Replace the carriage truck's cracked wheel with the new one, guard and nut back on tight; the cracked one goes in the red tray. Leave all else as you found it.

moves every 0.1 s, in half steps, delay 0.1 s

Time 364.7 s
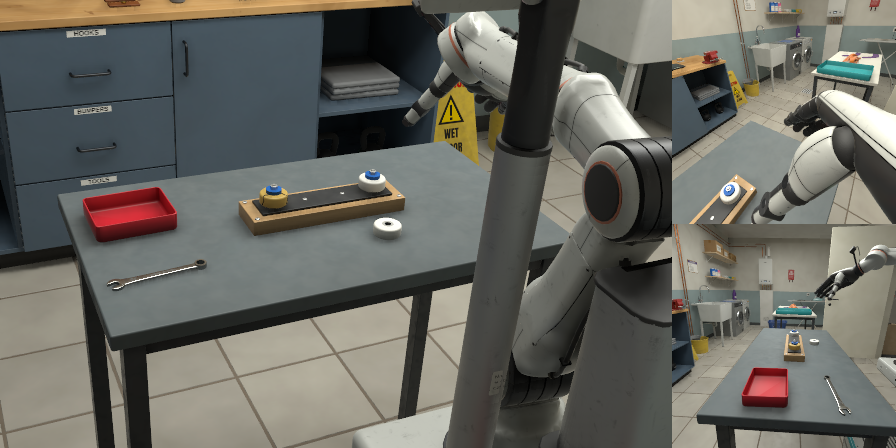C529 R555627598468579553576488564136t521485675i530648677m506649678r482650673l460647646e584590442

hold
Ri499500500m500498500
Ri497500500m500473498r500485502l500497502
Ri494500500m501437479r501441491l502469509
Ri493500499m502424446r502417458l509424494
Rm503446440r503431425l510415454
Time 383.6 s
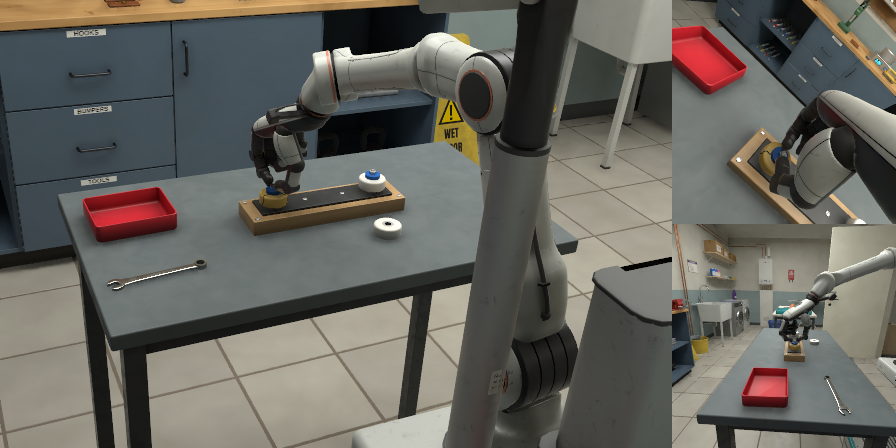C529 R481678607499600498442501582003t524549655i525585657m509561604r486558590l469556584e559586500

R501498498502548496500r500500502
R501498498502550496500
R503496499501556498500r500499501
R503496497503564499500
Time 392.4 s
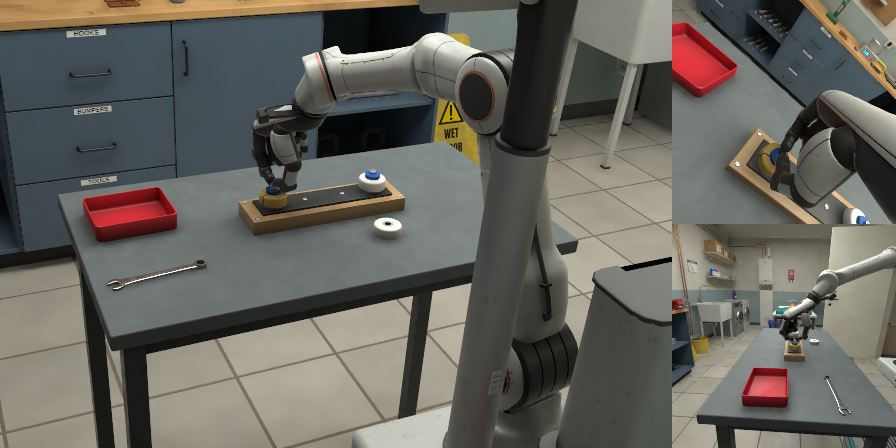C529 R481678607501600500443500582000t524551655i526579656m510564589r486561579l469559572e559586499

R501500498499454502500
R500500500497452501500
R500502500497448501500
R501502498499442502500
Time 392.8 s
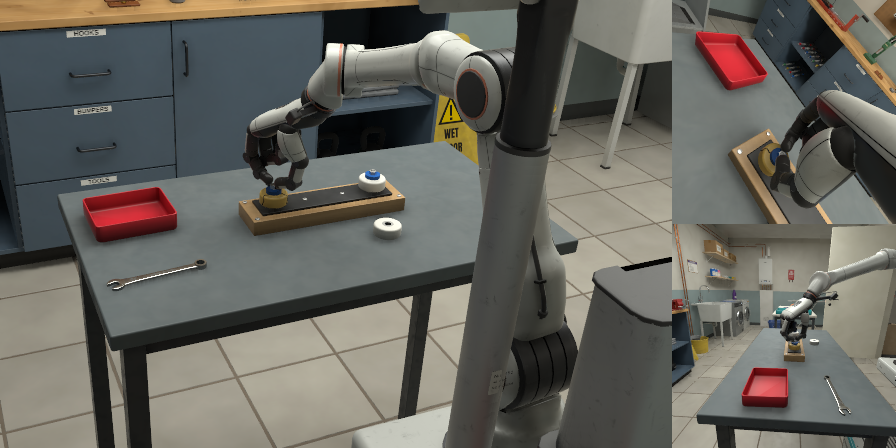C529 R481678607501600500418501557000t524551655i526579656m510564589r486561579l469559572e559588504

R501502498497434503500
R500502500497426501500
R498502499497420501500
R499500497496416500500
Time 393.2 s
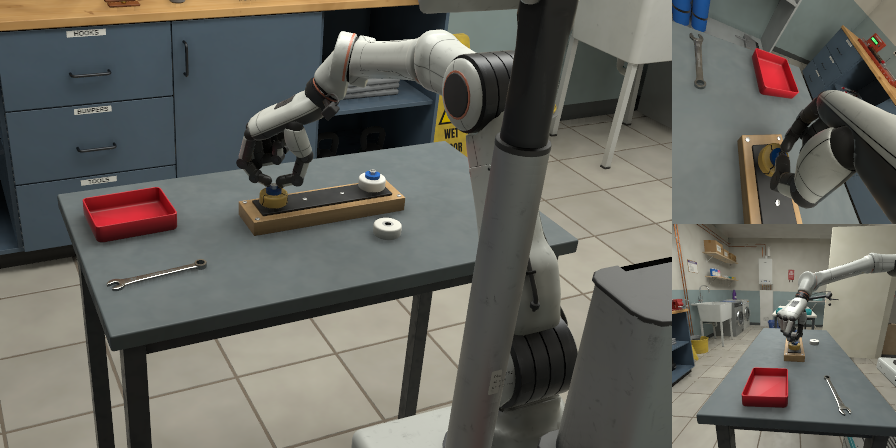C529 R481678607501600501402501518000t524551655i526579656m510564589r486561579l469559572e556593516

R499500497496420500500t500506498i500496499
R500500500496448500500t500502499i500499499
R500502500496488500500t500499500i500501500
R503502499496530498500t500498500
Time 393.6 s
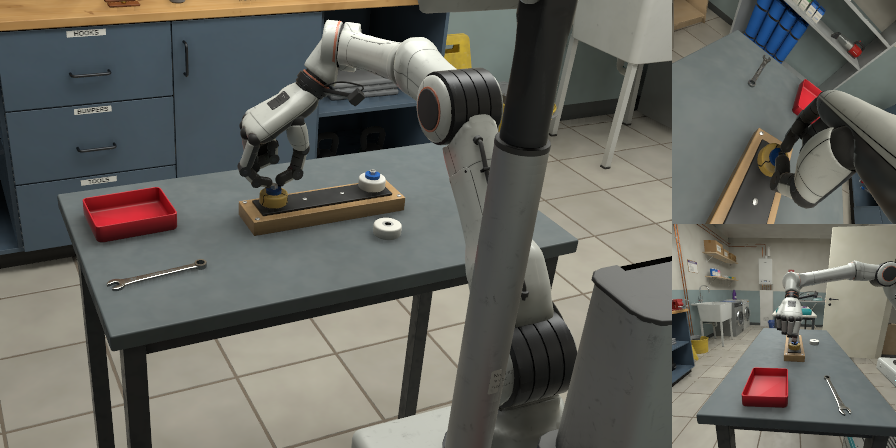C529 R480678607500600501409500459000t524551655i526579656m510564589r486561579l469559572e550604531

R505500498498564499500t500497500i500503500
R505498498500580500500t500497500i500503500
R505496498502584501500
R505496498504580502500t501500500i499502500m500500501r500500501l500500501
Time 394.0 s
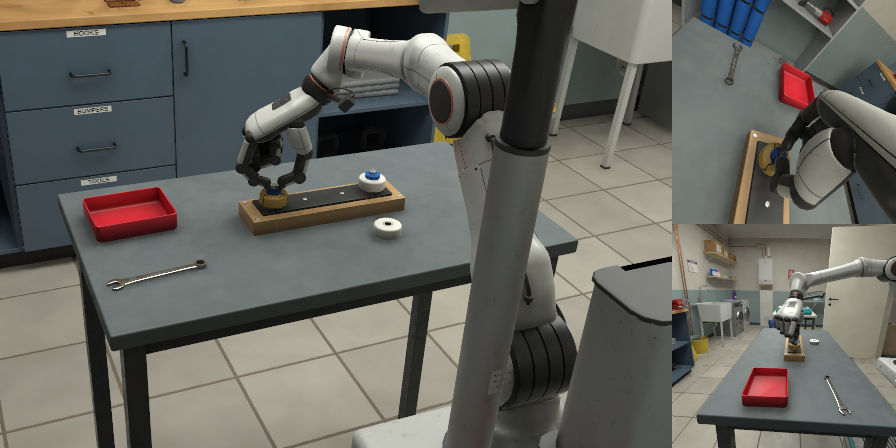C529 R480678607501600499401501488002t524549655i526581656m510564589r486561579l469559572e554597521

R505494498504572502500t500501500m500499507r500499502l500499502
R503496497504564502500i500501501m499499508r500497508l501497507
R502496496504556500500i500501501m499500509r500498505l501498505
R502496496504552500500m499501506r500498509l501498507
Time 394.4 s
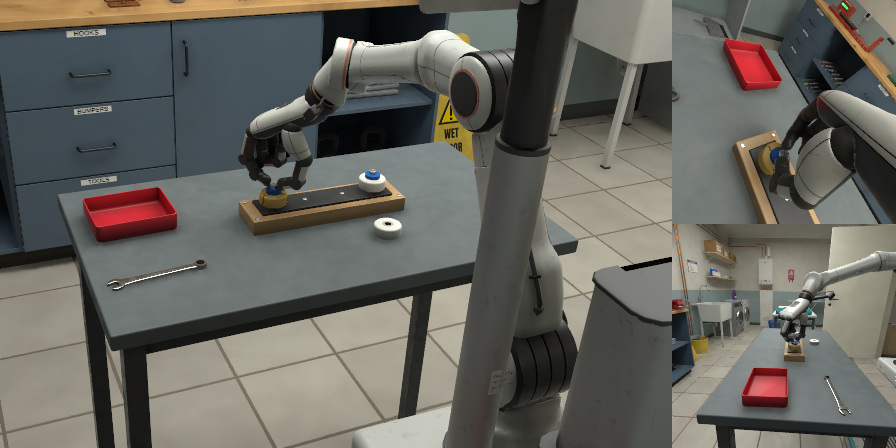C529 R481678607500600498413501549003t524548655i525584656m509562595r486560583l469558575e558589507

R502494496503548499500m500501505r500499507l501499506
R502496496503546499500r500499506l501499505
R503498497503544499500m500500503
R502496496503544499500r500500501l500500501
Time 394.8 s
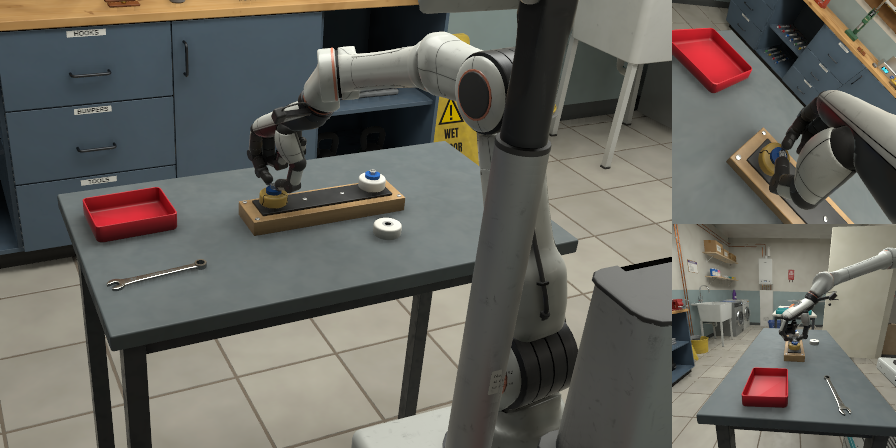C529 R481678607500600498434501575004t524549655i526585657m509563602r486558592l470556583e559586501

R502496496501546498500m500499502
R502496496501548498500m500499502
R501496498501552498500
R501498498503558497500
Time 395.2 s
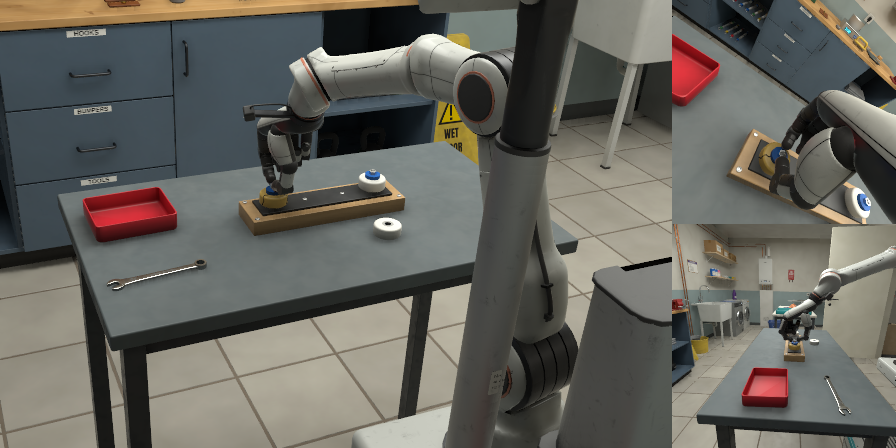C529 R482678607499600499467501594003t524549655i526585657m509562605r486557593l470556584e558586498

R501498498502568496500
R502498496501580498500
R501496498502588496500
R501498498500592496500
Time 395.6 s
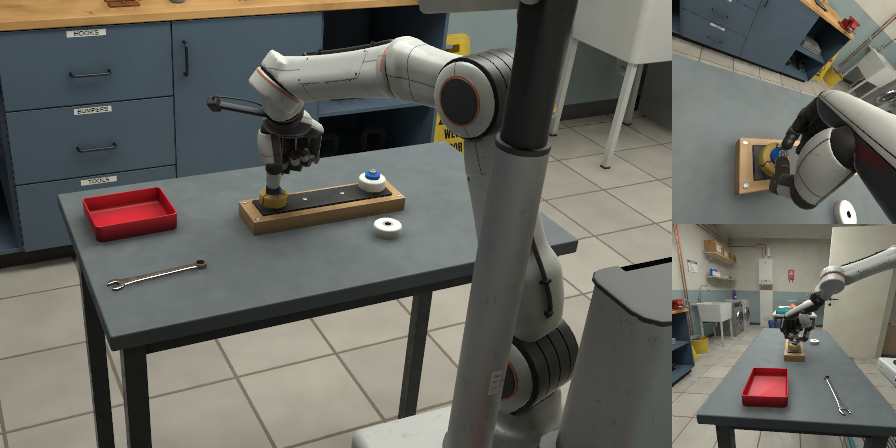C529 R482678606498600499518501598003t524549655i526585657m509562605r486557593l470556584e551588500

R501498498500588496500t500502500i500497500
R501500498500584496500t500505500i500495500
R500500496499582497500i500495500
R500500496499562497500t500499500i500494500
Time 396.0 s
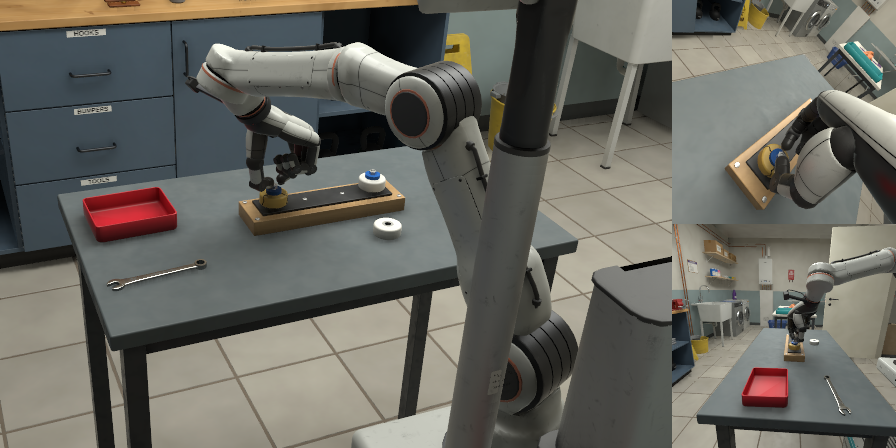C529 R482678606499600500575500566001t524550655i526583657m509562605r486557593l470556584e537598511

R501500498499532497500i501494499
R503500499498508499500t501501499i501498499
Rt501505498i501497497m500500498r500500498l501500498
Rm500500496r500500496l501500496
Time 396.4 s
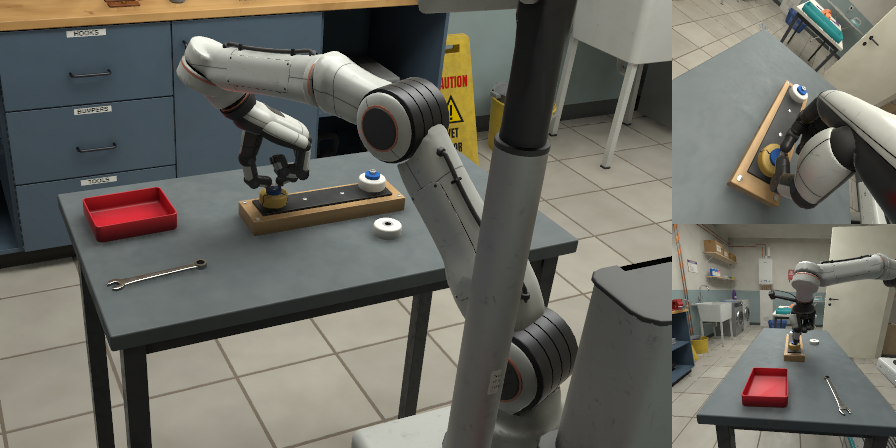C529 R482678606500600500591500542000t524550655i526579657m509562605r486557593l470556584e530605517

R502498501500482500500i500496498m500500495r500500496
R504498502500450500500t500505498m500500495r500500496l500501496
R504498500500428500500t501505498i501495498m500500496r500500496l501501497
R504498500499418502500t501506498i501495498m500500496r500501496l501501497
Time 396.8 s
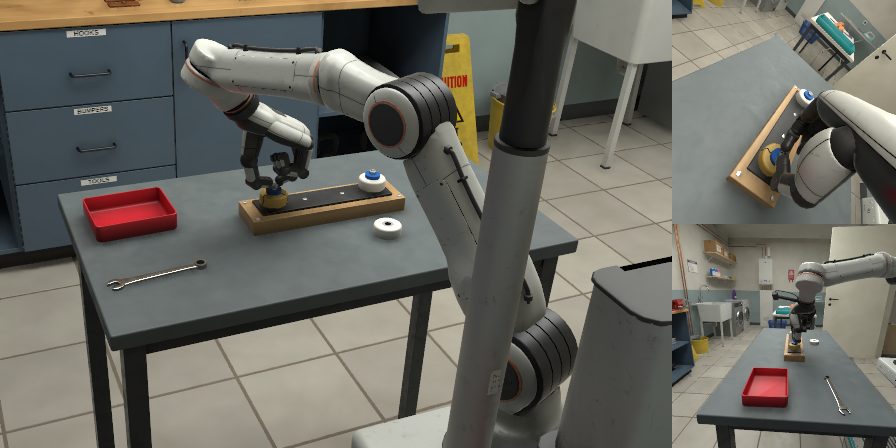C529 R482678606500600500582500558000t524551655i526579656m509562600r486557589l470556580e534601513

R504500500499412502500t501507497m500500496r499501496l500501497
R503500499501410503500m500500496r499501496l500501497
R503500499501410503500m500500496r499501496l500501497
R503500499501416503500m500500496r500501497l500501497
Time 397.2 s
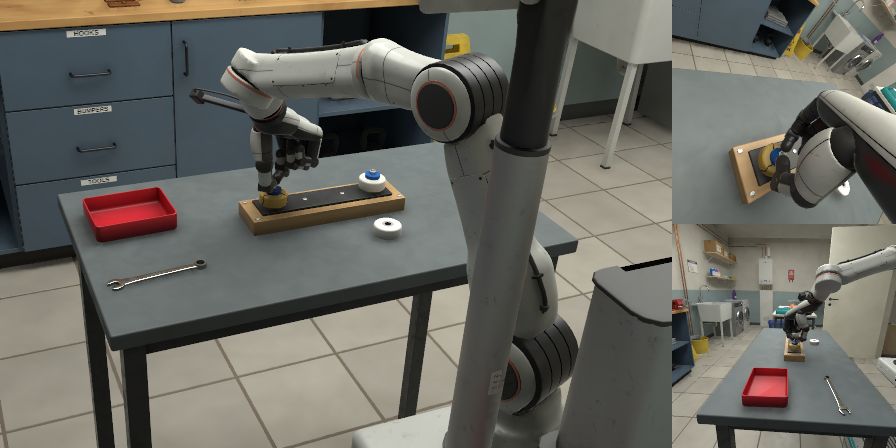C529 R482678606501600499530501595000t524551655i526579656m509562594r486558584l470558576e548590503

R503500499501430503500
R503500499501440503500m500502498r500502498l500501498
R503500499501448503500
R503500499500452504500
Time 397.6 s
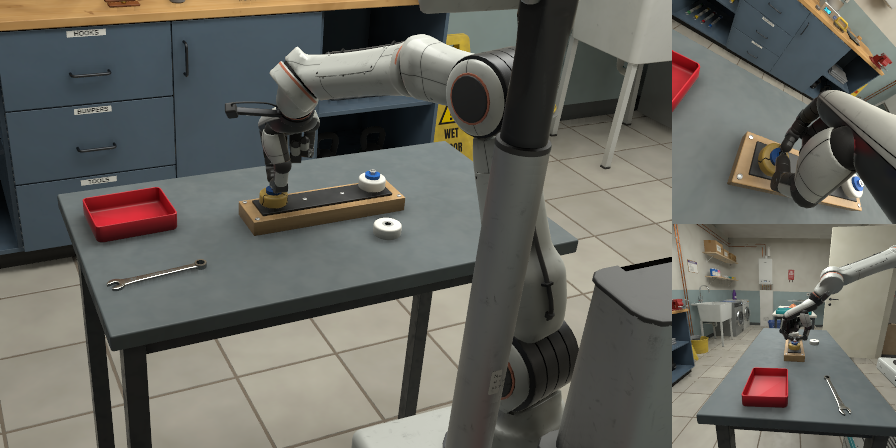C529 R482678607502600499474501597000t524552655i526580656m509562590r486559581l469559573e557586498

R503502499498456504500
R503502499499456502500
R503502499499456502500
R502502501499456502500
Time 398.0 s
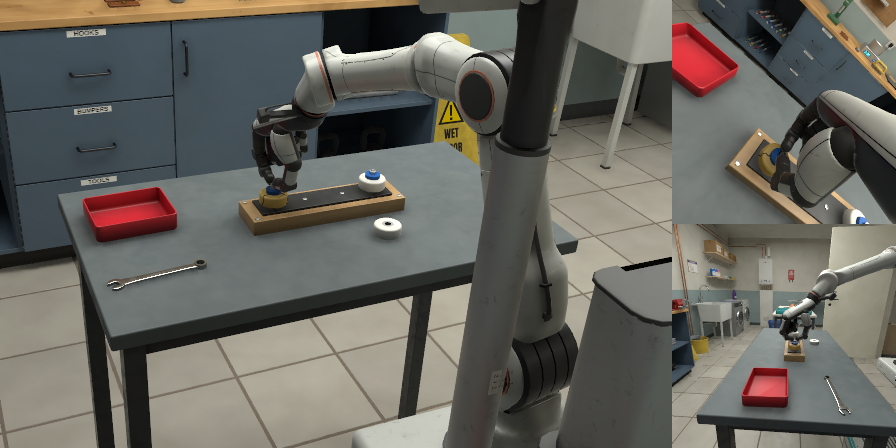C529 R481678607501600500442501581000t524552655i526580656m509564590r486560580l469559572e559586499

R502502501499452502500
R500500500499452502500
R500502500497448501500
R500502500497440501500
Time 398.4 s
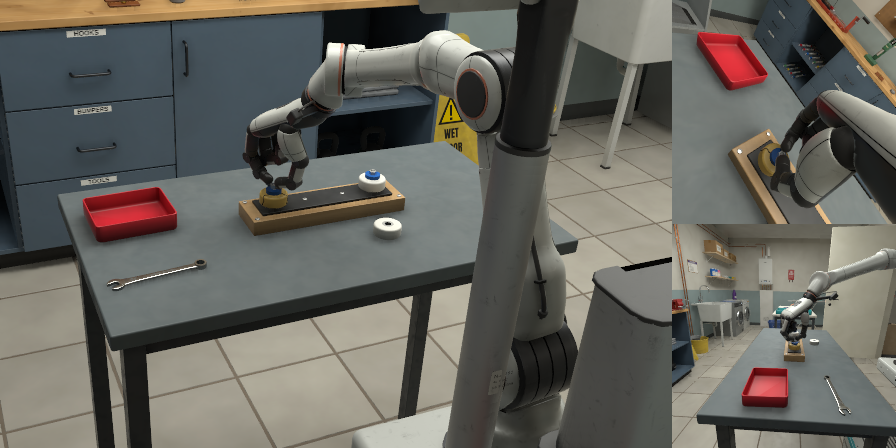C529 R481677607501600501417500556000t524551655i526579656m509564590r486560580l469559572e559588504

R500502500497434503500
R500502500497424503500
R498502499496418500500
R498500499496416500500
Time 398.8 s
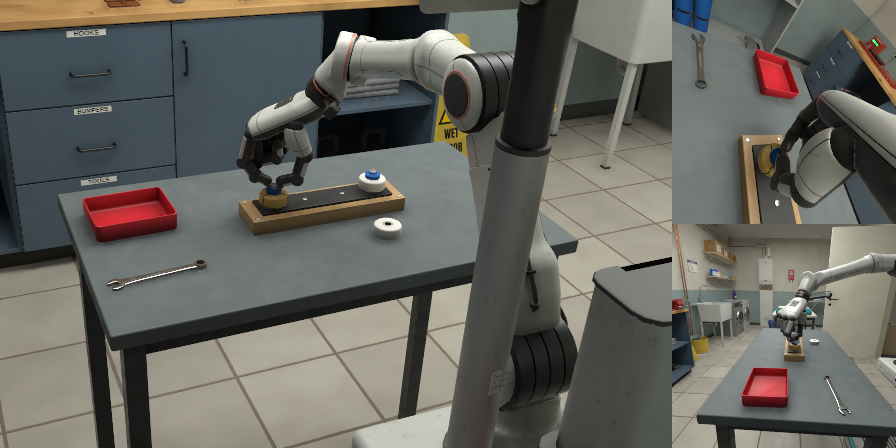C529 R481677607500600501402500517000t524551655i526579656m509564590r486560580l469559572e556593516

R498500499496424500500t501505498i501496499m500500499
R501502498496454500500t500502499i500499499m500500499
R501502498496490498500t499500500i500501500m500500501
R503502499496532498500t500498500i500502500m500500501
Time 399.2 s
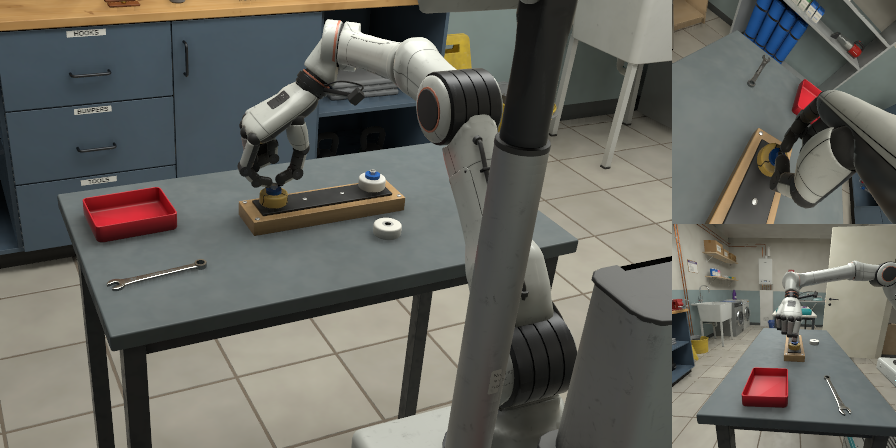C529 R480677607500600501408500461000t525551655i526579656m509564589r486560580l469559572e550604531

R504500500498566499500t500497500i500503500
R505498498499580502500t500497500i499503500
R506496496502584501500
R505496498504580502500i499502500m500499504r500499502l501498503
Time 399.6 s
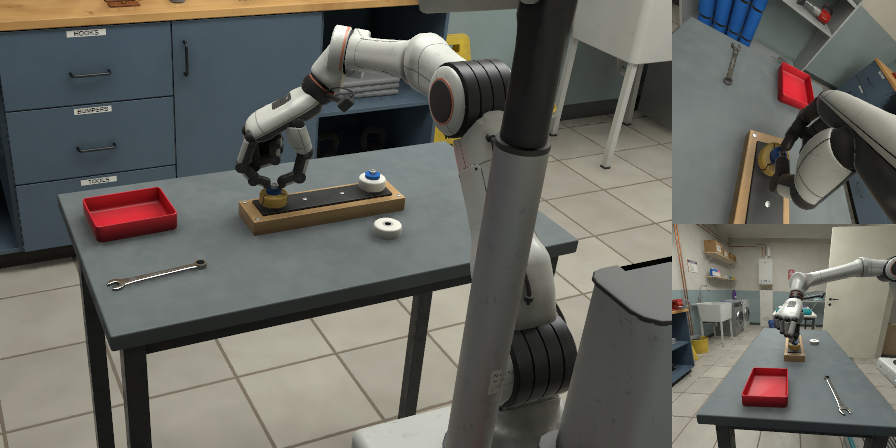C529 R480678607501600499401501489002t524549655i526582656m509564590r486560580l469559572e554597521

R503496497504572502500t500501500m500498509r500499505l500498505
R503496497504564502500m500498510r500496507l501498508
R503496497504556500500m500499508r500498509l501498507
R503496497504550500500m500500506l500500504
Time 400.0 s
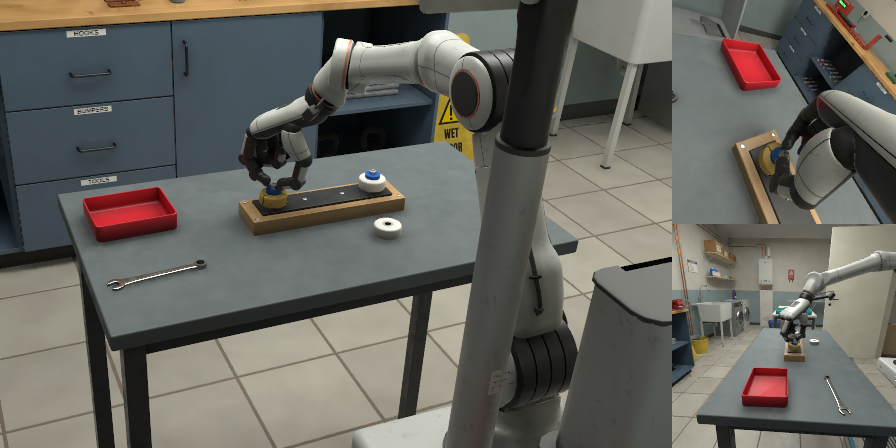C529 R481678607500600498414501550003t524549655i525584656m509562598r486558585l469557577e558589507

R502496496503546499500r500501505l500500502
R500494496503546499500m499501503r500500503l501500502
R502496496503546499500l501500502
R502496496503544499500r500500501l501500502
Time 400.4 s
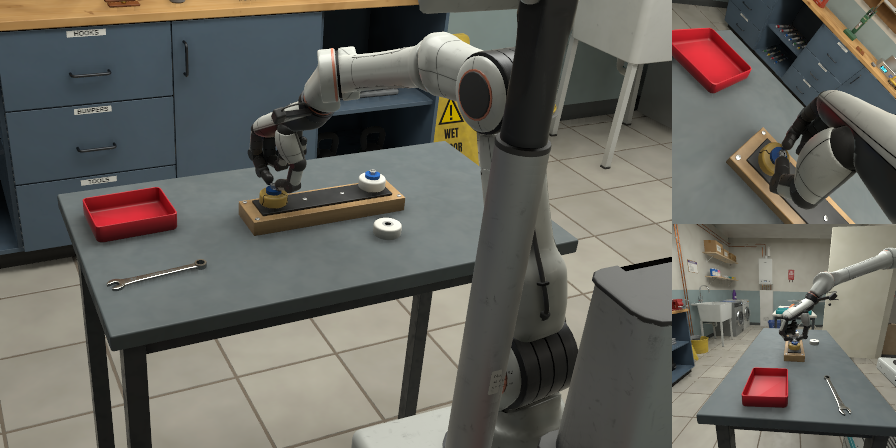C529 R482678607500600499434501575002t524549655i525585656m509561604r486557592l469556582e559586500

R502498496501546498500m500500501l500499502
R501496498501546498500
R501496498501552498500
R503498497502558496500
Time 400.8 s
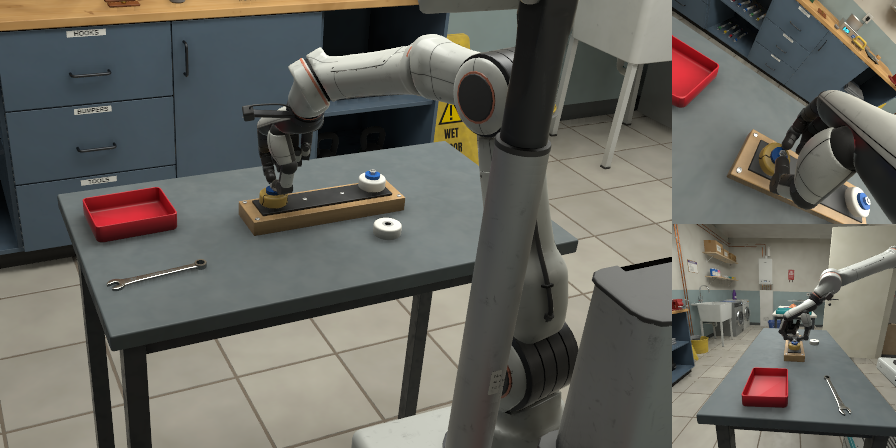C529 R482678607499600499464501593003t524549655i525585656m509562605r486557593l470556585e558586498

R503498497502570496500
R501498498502584496500
R501496498502590496500
R501498498500592496500
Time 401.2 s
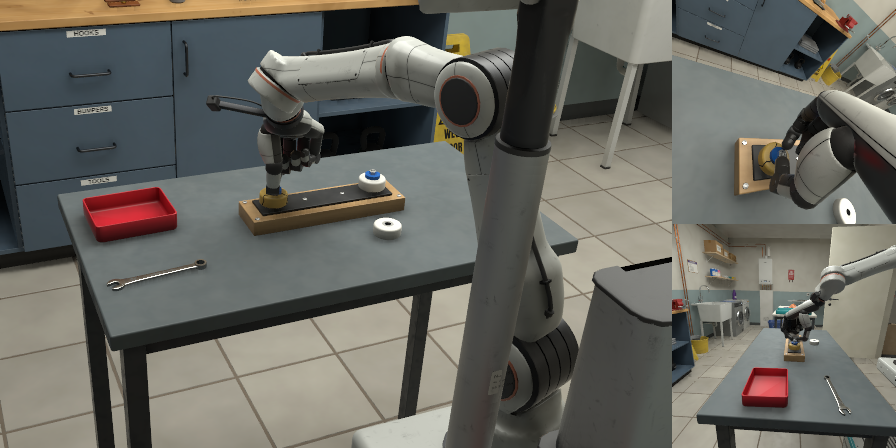C529 R482678606499600500519501598003t524549655i525585656m509561605r486557593l469555585e551588500

R499498497499588497500t500503500i501498500l501500500
R499500497499584497500t500505500i501495501
R500500496499582497500i501495500
R501500498499560497500t500499500i500495500
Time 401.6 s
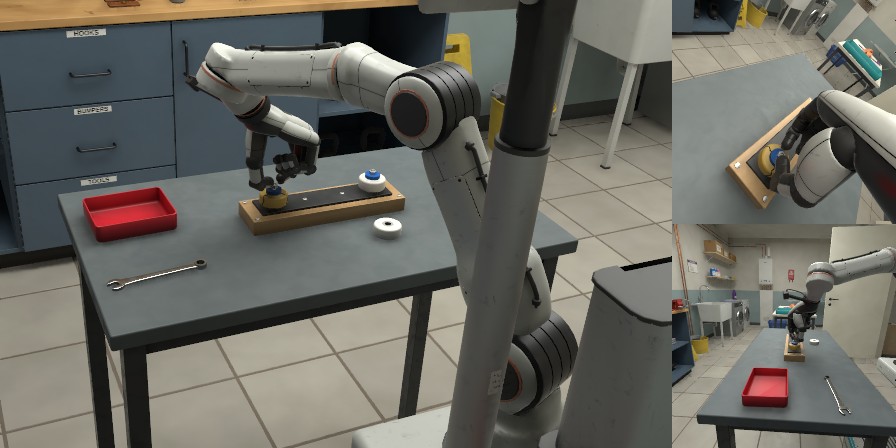C529 R482677606499600501576501565000t524551655i526583657m509562605r486557593l470555585e537598511

R503502499497528497500i500495499
Rt501502499i500498499m500500499l500500499
R503500499498500499500t501505498i501497498m500500497r500500497l500501497
R501500498m500500495r500500496l501500496
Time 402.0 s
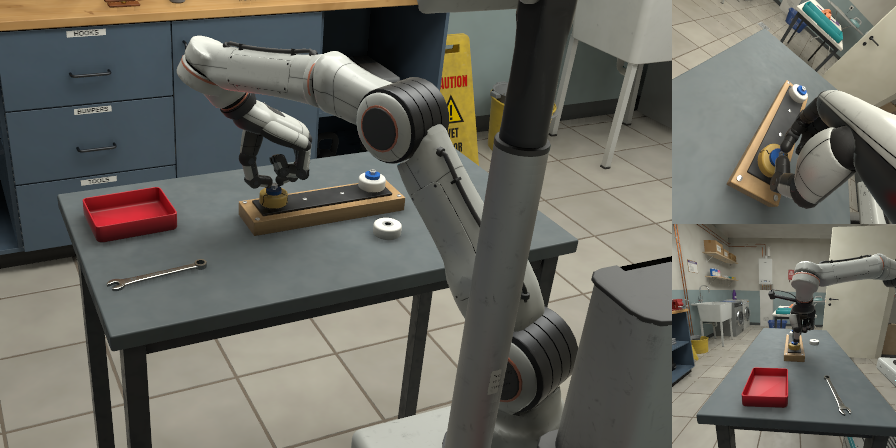C529 R482678606500600500591500542000t524551655i526579656m509561605r486557593l470555585e530605517

Rr500500496l501501496
R503498499500480500500t501505498i500496498m500500495r500500496l501501496
R504498502500448500500i500495498m500500496r500500496l500501497
R504500502500426500500t501506497m500500496r500501496l500501497
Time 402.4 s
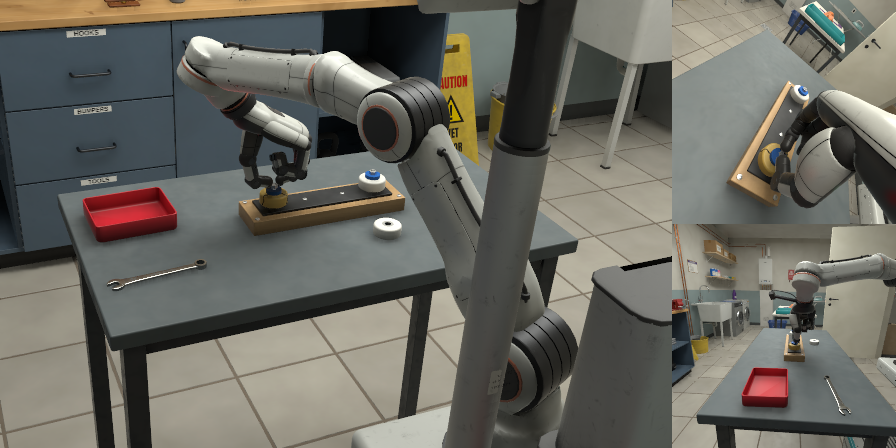C529 R481678606500600500588500548000t524551655i526579656m509562600r486557588l470556580e531603516

R504500500499416502500t501507497i501494498m500500496r500501496l500501497
R504500500499414502500m500500496r499501496l500501497
R503500499501410503500m500500496r499501496l500501497
R503500499501410503500i501495498m500501496l500501497
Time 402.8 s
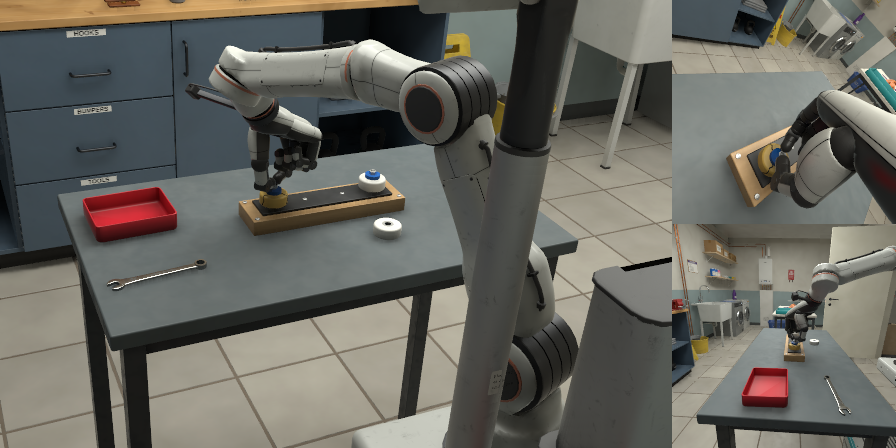C529 R482678606501600499545501590000t524551655i526579656m509562594r486558583l470558576e544592505

R503500499501416503500
R503500499501430503500m500502498r500502498
R503502499500440504500
R503502499500448504500
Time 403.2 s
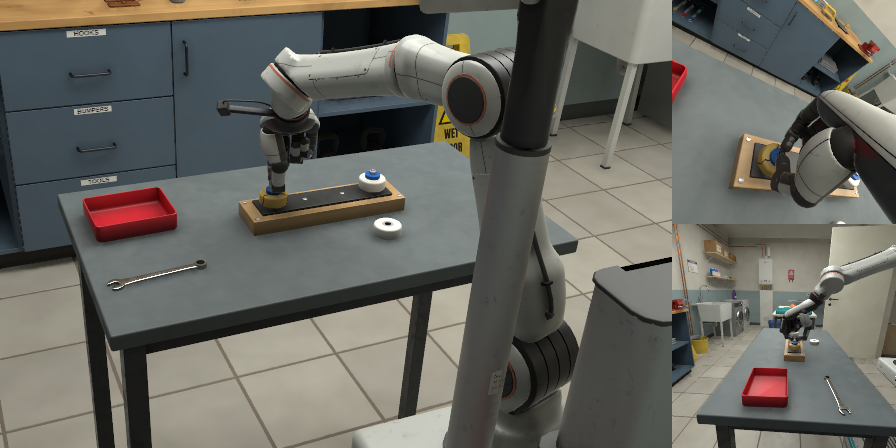C529 R482677607501600499490501600000t524552655i526579656m509563590r486559581l469559573e556587498

R503502499499454502500
R503502499499454502500
R503502499499454502500
R503502499499456502500
